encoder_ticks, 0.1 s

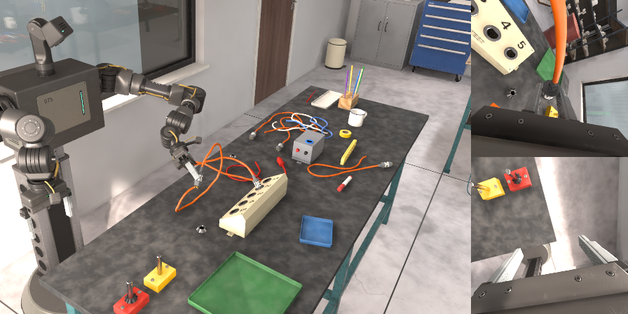R joints 129 36 -132 86 -75 31 132, 564 -386 289, 0 0 -100, 0 -100 0, 110. L joints 73 39 -83 112 -27 -56 -22, 667 144 208, 87 -25 -42, 16 -67 73, 28. Torso joints 780. Base. Camera 1504 -895 1091, -47 72 -51, 82 57 4
3512,2459,542,3025,1191,2406,3552,110,2881,2494,1109,3325,1736,1407,1793,28,780,0,0,2048

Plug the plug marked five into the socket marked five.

3512,2460,542,3025,1191,2406,3553,110,2875,2511,1034,3316,1936,1380,1566,0,780,0,0,2048
